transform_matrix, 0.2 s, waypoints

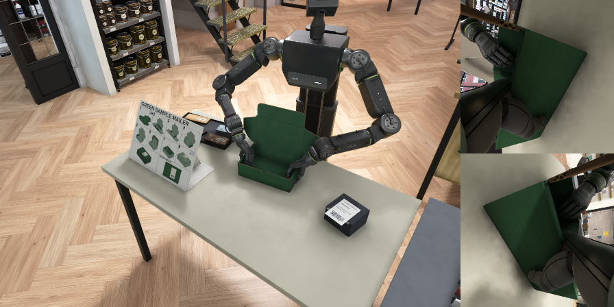R 522 -139 26, 49 -4 -87, -1 100 -5, 4, tips 12 33 103, 17 50 104, 3 50 104, -11 50 102, -23 50 92. L 517 109 22, 50 4 -87, 0 100 5, 4, tips 12 -32 103, 18 -49 104, 4 -49 105, -10 -49 102, -23 -52 91. Base. Camera 1547 427 1023, -67 -41 -62, -50 87 -5
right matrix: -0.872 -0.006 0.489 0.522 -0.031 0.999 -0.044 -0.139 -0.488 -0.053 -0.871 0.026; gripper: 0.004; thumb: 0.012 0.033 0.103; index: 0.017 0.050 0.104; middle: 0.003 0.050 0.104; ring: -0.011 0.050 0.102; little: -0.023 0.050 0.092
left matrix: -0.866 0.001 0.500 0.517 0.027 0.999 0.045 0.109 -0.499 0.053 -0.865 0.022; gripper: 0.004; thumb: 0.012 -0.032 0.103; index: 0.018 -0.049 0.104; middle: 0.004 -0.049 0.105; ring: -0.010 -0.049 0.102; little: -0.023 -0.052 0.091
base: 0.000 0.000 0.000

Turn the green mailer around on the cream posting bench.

right matrix: -0.871 -0.005 0.491 0.523 -0.028 0.999 -0.040 -0.139 -0.490 -0.048 -0.870 0.025; gripper: 0.000; thumb: 0.016 0.056 0.091; index: 0.017 0.041 0.101; middle: 0.004 0.044 0.102; ring: -0.010 0.045 0.101
left matrix: -0.857 0.003 0.515 0.519 0.028 0.999 0.041 0.109 -0.514 0.050 -0.856 0.018; gripper: 0.000; thumb: 0.016 -0.057 0.090; index: 0.017 -0.038 0.099; middle: 0.004 -0.043 0.102; ring: -0.010 -0.044 0.100
